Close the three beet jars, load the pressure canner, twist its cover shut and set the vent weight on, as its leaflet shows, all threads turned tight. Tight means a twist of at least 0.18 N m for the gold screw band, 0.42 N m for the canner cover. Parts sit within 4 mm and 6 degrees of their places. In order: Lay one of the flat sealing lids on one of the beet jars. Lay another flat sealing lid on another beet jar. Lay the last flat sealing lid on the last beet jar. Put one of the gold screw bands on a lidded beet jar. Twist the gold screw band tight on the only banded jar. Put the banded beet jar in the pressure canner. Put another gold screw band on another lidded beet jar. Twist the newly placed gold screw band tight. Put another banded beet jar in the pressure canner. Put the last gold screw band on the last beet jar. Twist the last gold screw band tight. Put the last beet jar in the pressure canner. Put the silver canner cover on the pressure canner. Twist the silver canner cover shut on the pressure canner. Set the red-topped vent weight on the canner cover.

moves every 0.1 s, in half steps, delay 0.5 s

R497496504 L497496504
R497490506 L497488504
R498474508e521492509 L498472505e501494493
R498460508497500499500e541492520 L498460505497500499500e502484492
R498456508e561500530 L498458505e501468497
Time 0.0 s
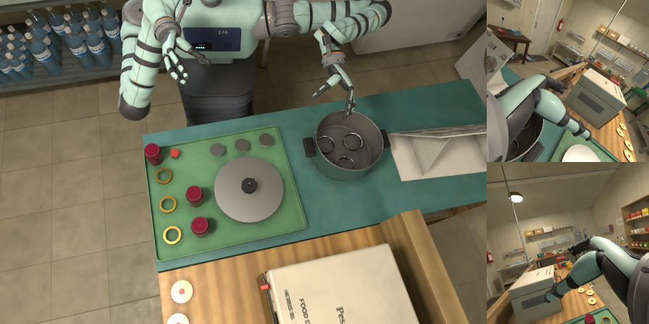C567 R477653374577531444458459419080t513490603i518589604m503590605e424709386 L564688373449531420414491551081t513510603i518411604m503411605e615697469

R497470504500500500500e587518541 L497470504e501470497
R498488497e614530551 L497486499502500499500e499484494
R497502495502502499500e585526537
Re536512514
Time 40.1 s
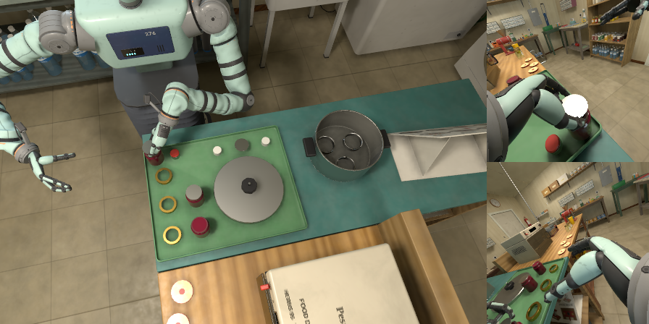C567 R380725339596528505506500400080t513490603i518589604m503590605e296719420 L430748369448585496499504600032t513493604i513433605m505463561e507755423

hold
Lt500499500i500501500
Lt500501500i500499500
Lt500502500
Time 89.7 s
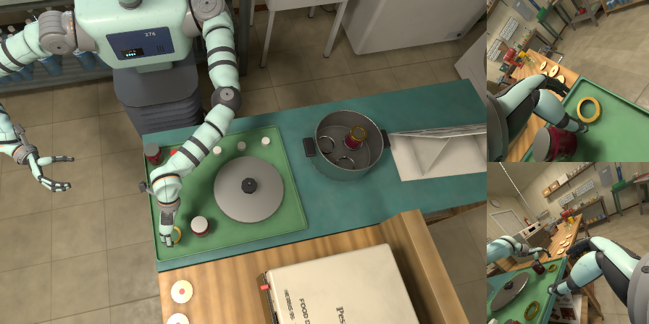C567 R378726338596528506506500400067t513500605i518578605m503579605e295719421 L450753302500600501502499600067t513501605i518421606m503421606e493703386

hold
hold
L505498504
L507498505
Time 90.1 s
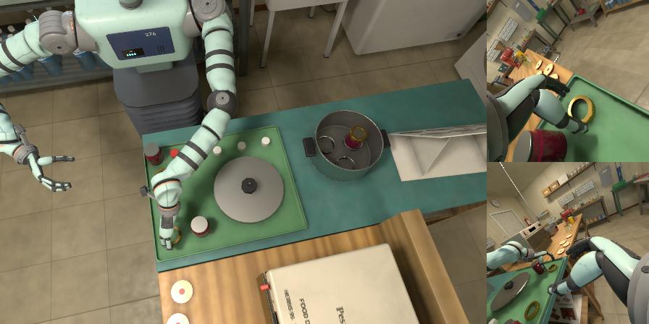C567 R379726338596528506506500400067t513500605i518578605m503579605e295719421 L449761301500600500503500600067t513501605i518421606m503421606e491706386

L505496504
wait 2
L502512503
L501526502
L499530503
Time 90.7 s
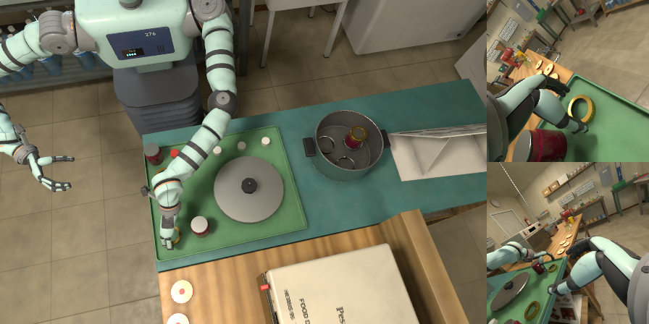C567 R379726338596528506506500400067t513500605i518578605m503579605e295719421 L450761301500600500503500600067t513501605i518421606m503421606e491706386

L500528504
L502514503
hold
hold
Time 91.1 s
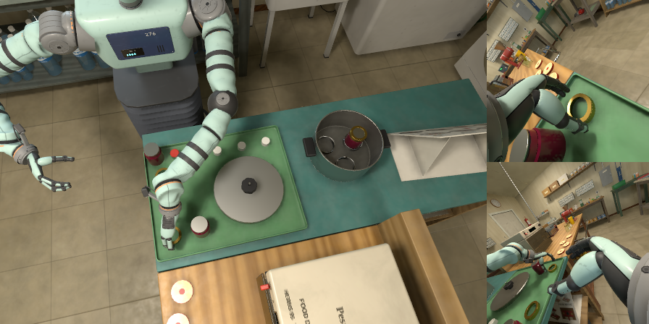C567 R379726338596528506506500400067t513500605i518578605m503579605e296719421 L450763301500600500503500600067t513501605i518421606m503421606e491707386

hold
hold
Lt500496500i500504500m500505500
hold
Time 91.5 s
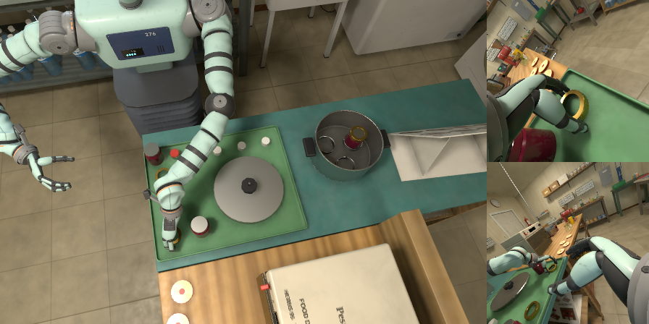C567 R379726338596528506506500400067t513500605i518578605m503579605e295719421 L450768301500600500503500600067t513501605i518421606m503421606e489710387

Li500504500
Lt500497500i500504500m500505500
Lt500497500i500504500m500505500
Lt500497500i500504500m500505500
Lt500501500i500504500m500501500
Li500504500
Lt500497500i500501500m500502499
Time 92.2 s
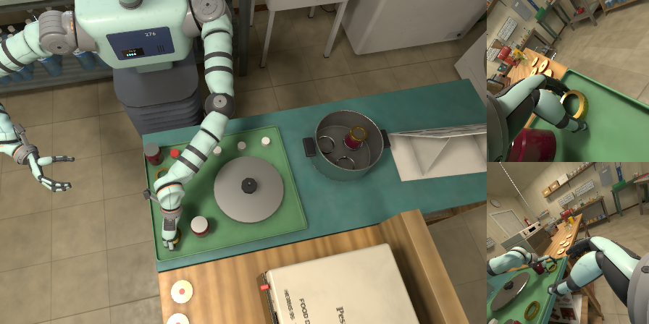C567 R379726338596528506506500400067t513500605i518578605m503579605e296719421 L450768301500600500503500600059t513497605i518425605m503426606e489710387

Lt500488500i500505500m500504499
Lt501480498i500509499m501507498
Lt501479498i500511499
L502486503t501480498i499513499m501508499
L502466503m500509499
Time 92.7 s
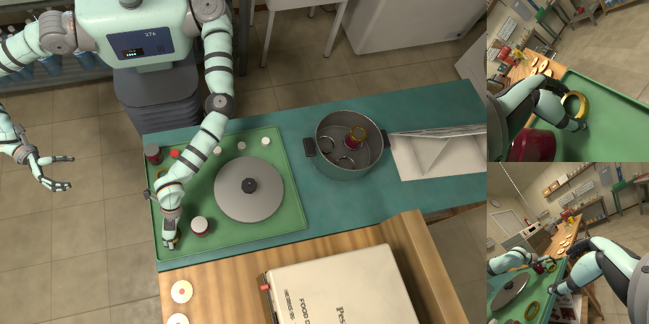C567 R379726338596528506506500400067t513500605i518578605m503579605e295719421 L450768301500600500503500600055t513497605i518429605m503429606e489710387

L507442505500494500500
L513418507500484500500e517454493
L521414509500466500500e512448493
L533424509501444502500e496454493
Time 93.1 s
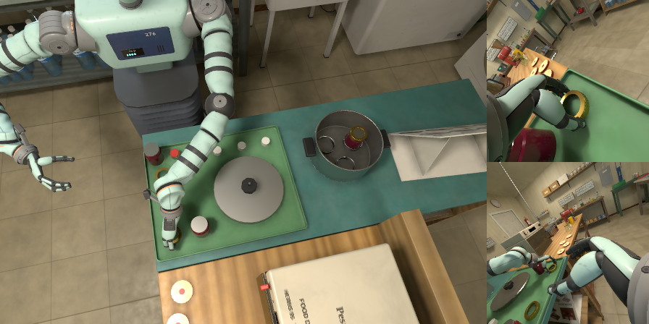C567 R379726338596528506506500400067t513500605i518578605m503579605e295719421 L450768301500600500503500600051t513494605i518430605m503430605e489710387

L545442511501430502500
L554458515502424499500
L567474517501424497500
L575486520501428497500
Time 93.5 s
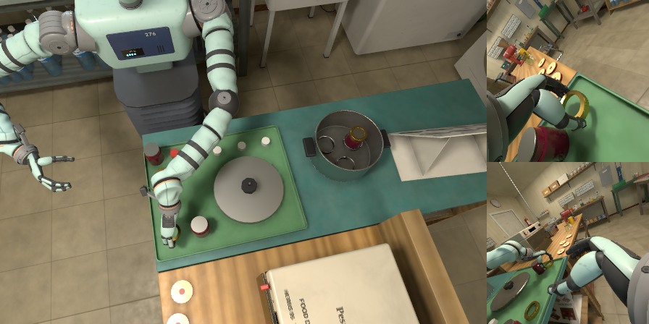C567 R379726338596528506506500400067t513500605i518578605m503579605e296719421 L451757301500600500497500600051t513494605i518430606m503431605e493704386

L564496517500442500500
L538508511500462500500
L517510506502478499500
L506504506
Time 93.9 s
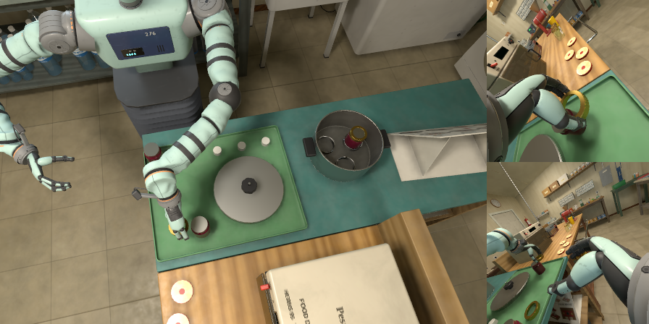C567 R379726338596528506506500400067t513500605i518578605m503579605e296719421 L460744303499600500450500587051t513494605i518430606m503431605e492696385

hold
L502498503499500498500
hold
hold
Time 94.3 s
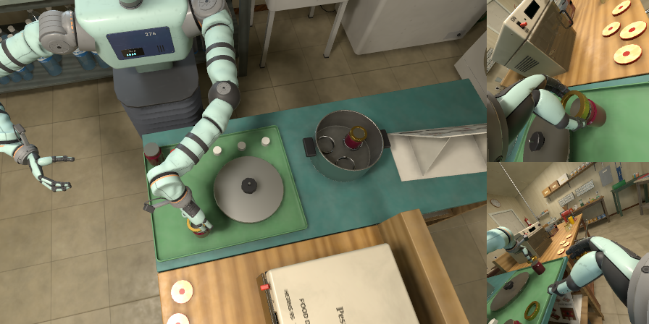C567 R379726338596528506506500400067t513500605i518578605m503579605e296719421 L472744306499600500419499558051t513494605i518430606m503431605e492695385

L502502503
L504512503
L505518502
L504522503
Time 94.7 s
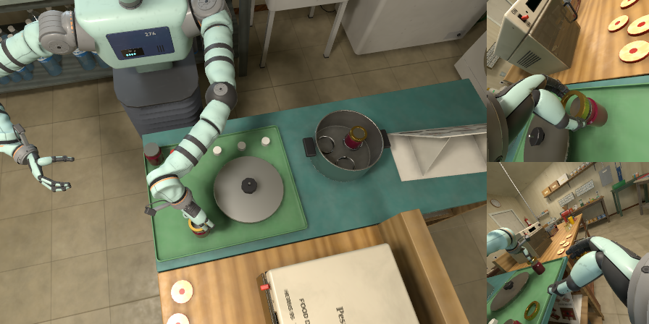C567 R379726338596528506506500400067t513500605i518578605m503579605e296719421 L473745306500600500416500555051t513494605i518430606m503431605e490696385

L502522503
L502520503
L502508503500502500500
L503504505500506500500
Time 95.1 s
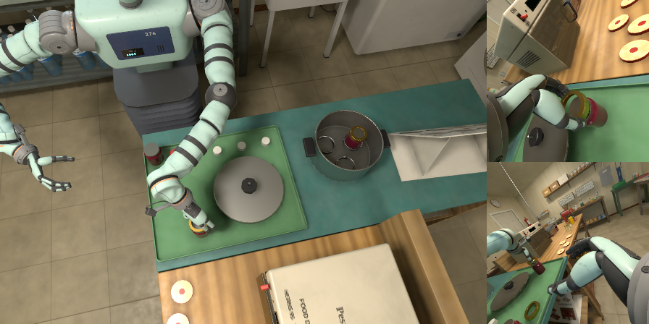C567 R379726338596528506506500400067t513500605i518578605m503579605e296719421 L473746306500600500416500555051t513494605i518430606m503431605e490697385

L502504503501510502500t499480498
L502504503501514502500
L502506503501522502500
L502506503501530502500
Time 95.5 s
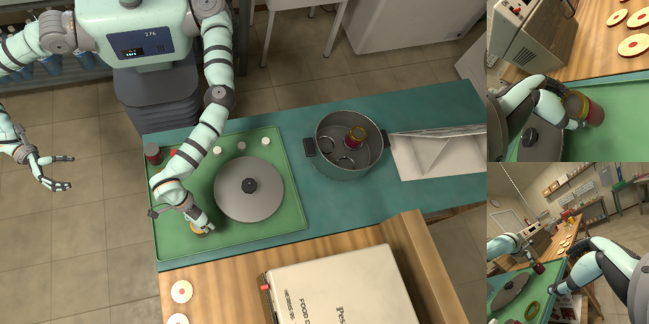C567 R379726338596528506506500400067t513500605i518578605m503579605e296719421 L473751305500600500416500555051t513494605i518430606m503431605e489699385

L502506503501542502500
L502506503501556502500
L502506503501570502500
L502506503501582502500
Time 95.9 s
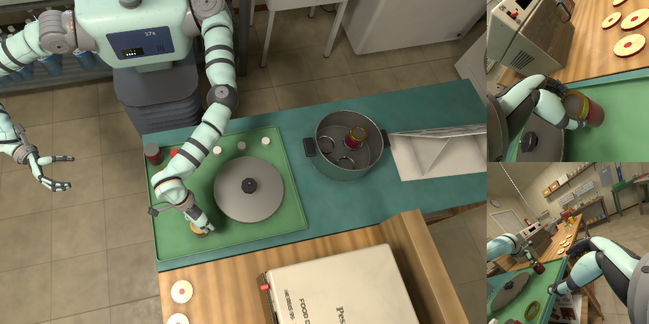C567 R379726339596528506506500400067t513500605i518578605m503579605e296719421 L473751305500600500421500561051t514494605i518430606m503431605e492699385

L502506503503594501500
L500508504503604501500
L500508504501608502500
L502506503501608502500
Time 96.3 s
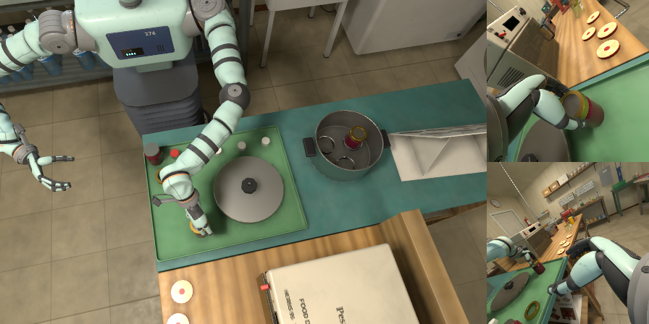C567 R379726339596528506506500400067t513500605i518578605m503579605e296719421 L473751305500600500443500582051t513494605i518430606m503431605e502700388

L504506503501598502500
L504506503499582503500
L502508503499562503500
L500508504500542500500
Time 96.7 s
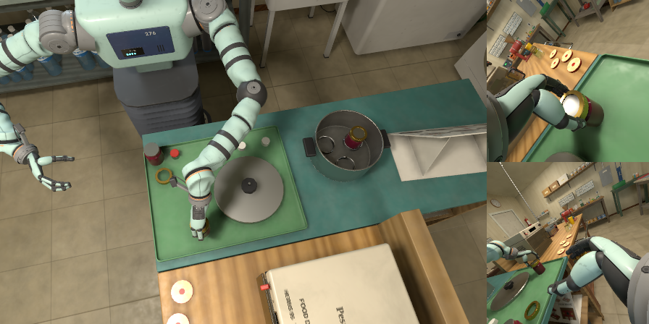C567 R379726339596528506506500400067t513500605i518578605m503579605e296719421 L473752305501600501510499600051t513494605i518430606m503431605e513703392

L500508504502524499500
L502506503502510499500
L502506503
hold
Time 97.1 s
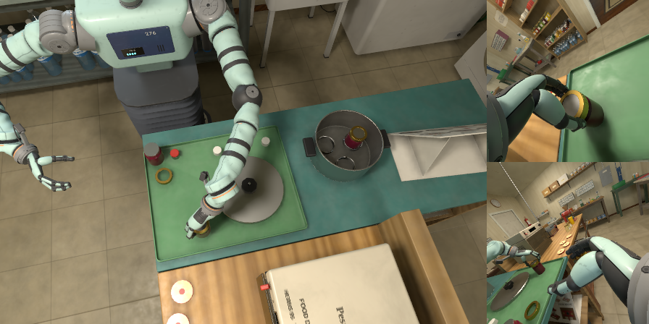C567 R379726339596528506506500400067t513500605i518578605m503579605e296719421 L473752306500600500573500568051t513495605i518431606m503431605e507707390

hold
Rt500494500i500506500m500505500 L500486504
L502462508
L501432522
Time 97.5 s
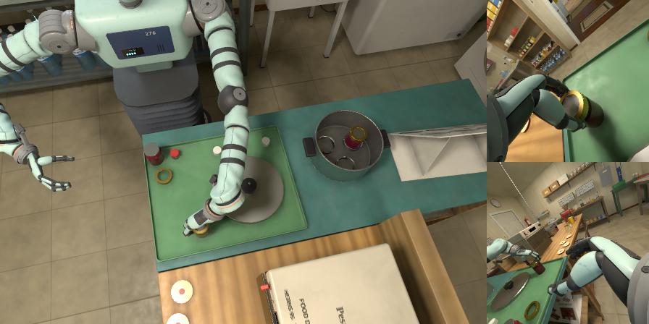C567 R379726339596528506506500400067t513500605i518578605m503579605e296719421 L473752306500600500586500551051t512495604i518431606m503431605e498704387

Rt500499500 L501414543
L502414561498492501500
R506496506 L502428568501480502500t502479498
R522498502 L501454555501454502500
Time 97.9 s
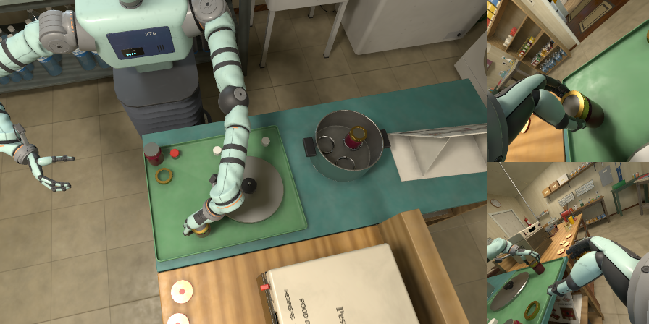C567 R379727338596528506506500400073t513496605i518582606m503581606e296719421 L472750306500600501586499551051t512495604i518431606m503431605e499704387

R545498498501498497500 L500472537501430502500
R573498496501494497500 L499480531501420502500
R598500495501492497500 L499480531501418502500
R610498496501490497500e535470407 L500480532502416503500
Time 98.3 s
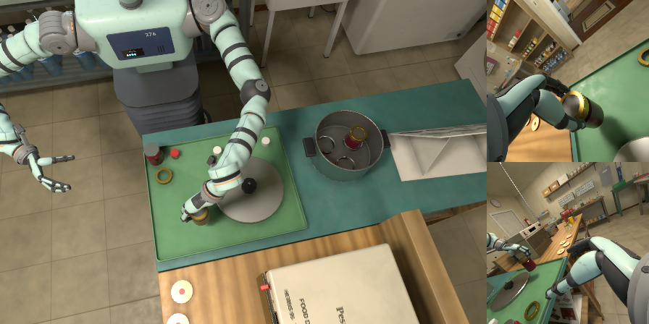C567 R379726338596528506506500400078t513494605i518585605m503584605e295719421 L473734315501600499583500555051t512495604i518431606m503431605e515702393

R614496495499490498500e551508412 L501480534501416502500
R617498496499490498500 L500480537500416500500
R617498496501492497500 L498480538500416500500
R616496494501492497500 L498480533500416500500
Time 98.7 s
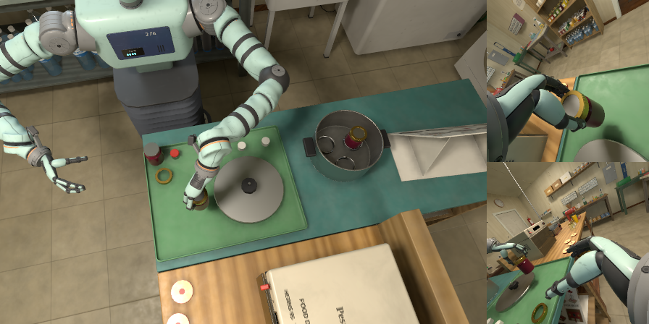C567 R392727338596526509509500400078t513494605i518584605m503584605e297717414 L472729323501600500544500590051t513495605i518431606m503431605e528696400

R616498494501492497500 L499482531502414499500
R615502500499492498500 L499484531502414499500
R610504505500492500500 L499484531502416499500
R601506512502492499500 L499482531502420499500
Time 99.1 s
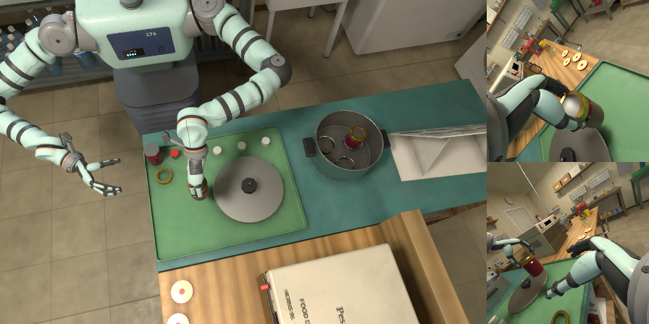C567 R417727336596523517517500402078t513494605i518584605m503584605e308720396 L472726330500600500481500598051t513495605i518431606m503431605e528686400

R592510517 L498484529502428499500e425426496
R588512522499498498500 L498486522502444499500e423422506
R580512524 L499486514502462499500e433434512
R565510521 L498488508500480500500e458464507
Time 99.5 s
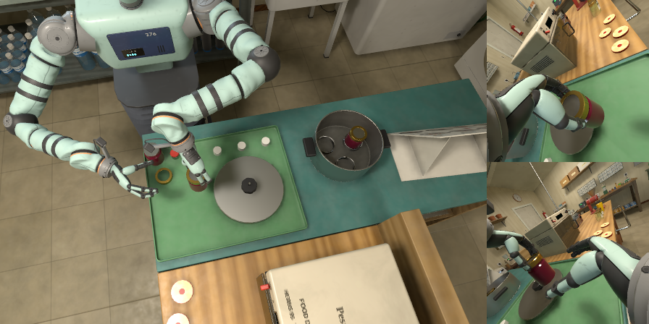C567 R442728336595521524524500403078t513494605i518584605m503584605e329733384 L472723336499600499426500567051t513495605i518431606m503431605e518673396

R548508516 Le485490502
R526504510
hold
Lt503479498i499512498m501507499
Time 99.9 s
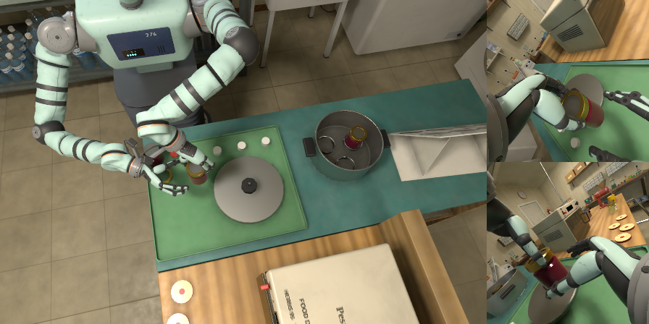C567 R462731339594520528528500404078t513494605i518584605m503584605e348740380 L472721341500600500403500525051t513495605i518431606m503431605e503656396

L499496503
hold
hold
R502498503
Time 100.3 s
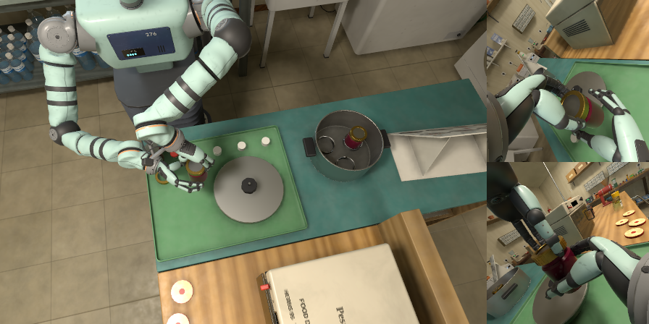C567 R471732342594520527528500404078t513494605i518584605m503584605e359745382 L472721342500600500402500519051t513495605i518431606m503431605e498651397

L499496503
Lt500479498
hold
hold
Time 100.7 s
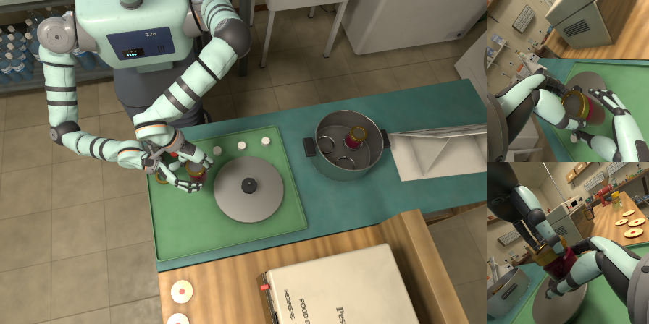C567 R471732342594520527528500404078t513494605i518584605m503584605e359745382 L472721342500600500402500519051t514495605i518431605m503431605e498651397

Rt500504500i500495500m500495500
hold
Rt500504500
Rt500503500i500497500m500495500
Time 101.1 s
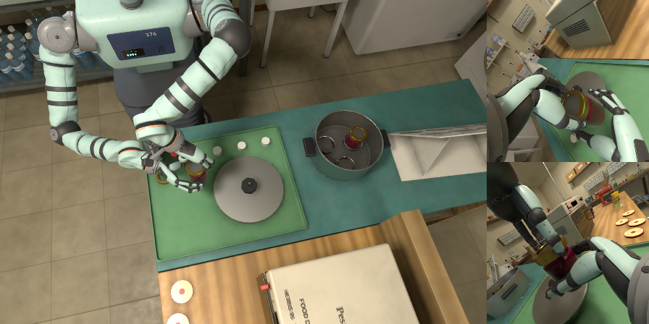C567 R471732342594520527528500404078t513494605i518584605m503584605e359745382 L472721342500600500402500519051t514495605i518431605m503431605e498652397

Rt500504500i500496500m500495500
Ri500496500m500495500
Rt500503500i500496500m500495500
Rt500503500i500496500m500495500
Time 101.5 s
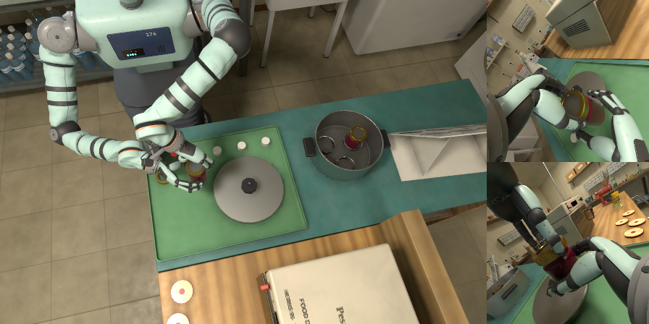C567 R471732342594520527528500404069t513498605i518580606m503580605e359745382 L472721342500600500402500519051t514495605i518431605m503431605e498652397

Rt500503500i500496500m500495500 Lt499479498
Rt500503500i500496500m501500500
Rt500503500i500496500m500501500
Rt500498500i500500499
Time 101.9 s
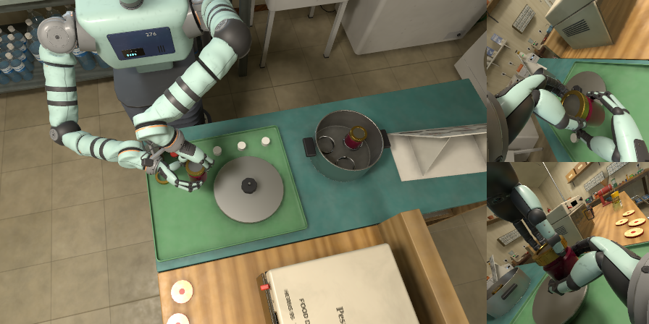C567 R471732342594520527528500404061t513502605i518576606m503575605e359745382 L472721342500600500402500519051t514495605i518431605m503431605e498652397

Rt501511500i500493500m500494499
Rt501524497i500485498m500490498
Rt502535493i499478496m500487497
hold
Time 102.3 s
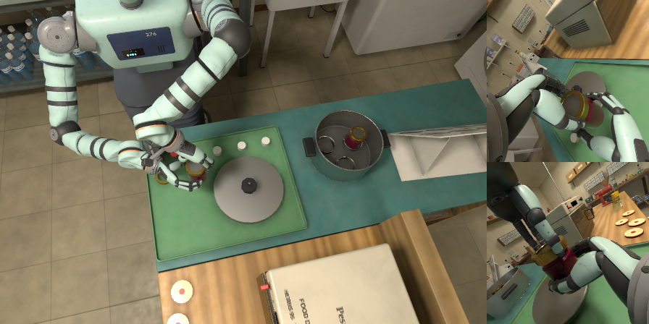C567 R471732342594520527528500404055t513504605i518572606m503572606e359745382 L472721342500600500402500519051t512495605i518431605m503431605e498652397

R499496503t502534492i499476495m500485497 L499494503500506500500
L499494503500518500500e505494504
L500496504500534500500
Ri500477496 L500496504500548500500
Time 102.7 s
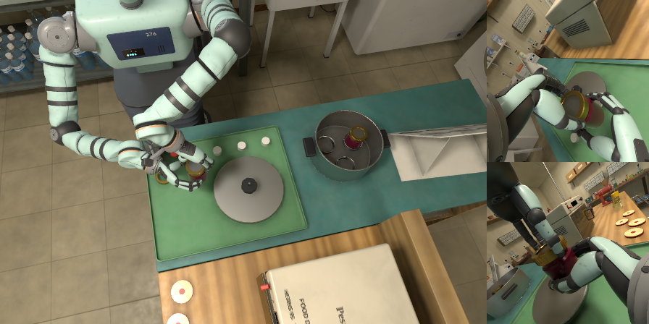C567 R471732342594520527528500404051t513507605i518570605m503571605e359745382 L472721342500600500402500519051t512495605i518431605m503431606e498652397

L501496502500562500500t502479498
L501496502500576500500
L499496503500588500500
L499496503498596501500
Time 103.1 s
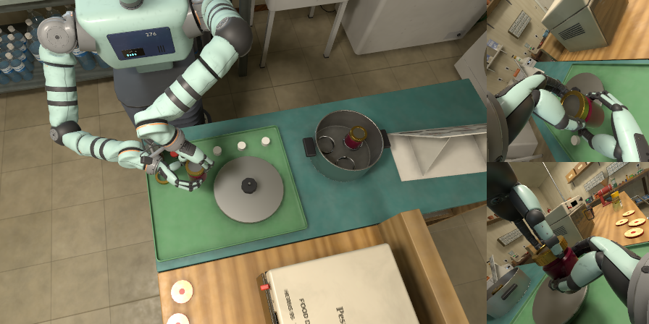C567 R471732342594520527528500404050t512507605i517569605m503570605e359745382 L472721341500600500404500529051t512495605i518431605m503431606e498651398

L499496503498600501500
L499496503498602501500
L498496501500604500500
L498496501500604500500
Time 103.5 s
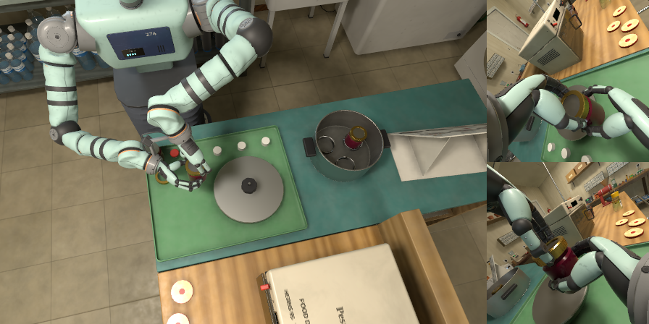C567 R471732342594520527528500404050t512507605i517569605m503570605e359745382 L471721342500600501431500572051t514495605i517431605m503431606e511654400

L499496503499602503500
R499496503500500500500 L499496503499602503500t499479498i500512499
L498496501501602502500
R497496502 L497496502501602502500
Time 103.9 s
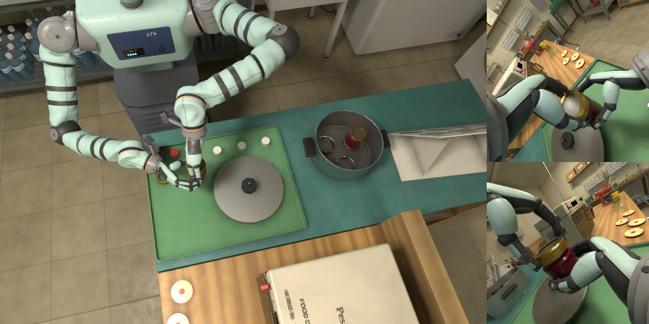C567 R471732342594520527528500404050t512507605i517569605m503570605e359745382 L471721342501600500500500600051t514495605i517431605m503431606e530666407

L497496502501604502500
L496496505501604502500
L496496505500594500500
L497496504500576500500
